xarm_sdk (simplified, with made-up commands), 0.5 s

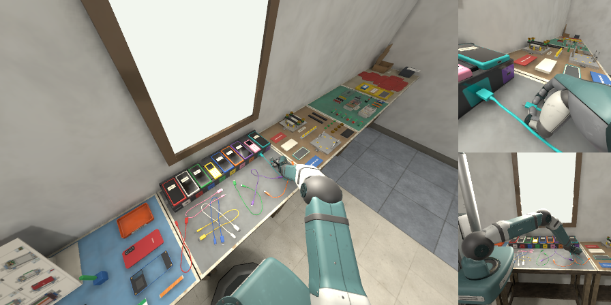R 594 528 -2, -5 56 -83, 99 10 1, 2, tips 18 34 107, 18 56 109, 6 46 62. Base. Head 52 50. Camera -13 234 825, 40 51 -77, 79 -62 0
arm.set_servo_cartesian([594.2, 528.3, -2.3, 179.0, -33.9, 96.5])
arm.set_gripper_position(17)
arm.move_thumb(18.3, 34.0, 106.8)
arm.move_index(18.4, 56.2, 108.9)
arm.move_middle(6.4, 45.6, 62.4)
base.move(0.0, 0.0, 0.0)
head.move(52.0, 50.0)

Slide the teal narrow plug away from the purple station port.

arm.set_servo_cartesian([594.2, 528.6, -2.7, 179.0, -33.9, 96.5])
arm.set_gripper_position(117)
arm.move_thumb(17.5, 26.2, 108.2)
arm.move_index(16.9, 67.4, 107.5)
arm.move_middle(6.4, 43.8, 73.0)
base.move(0.1, 0.0, 0.0)
